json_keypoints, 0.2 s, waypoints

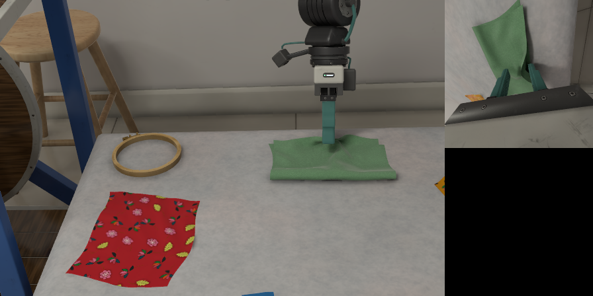R 841 -46 560, -2 -42 -91, 4 91 -42, 40. Camera 796 -1095 1251, -11 82 -56, 99 8 -8
{"arm": {"points": [843.1, 4.0, 669.1, 839.9, -73.5, 572.8, 842.4, -19.3, 547.7]}}

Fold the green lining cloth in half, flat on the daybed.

{"arm": {"points": [843.6, 3.8, 671.3, 840.1, -73.2, 574.6, 842.5, -18.9, 549.8]}}
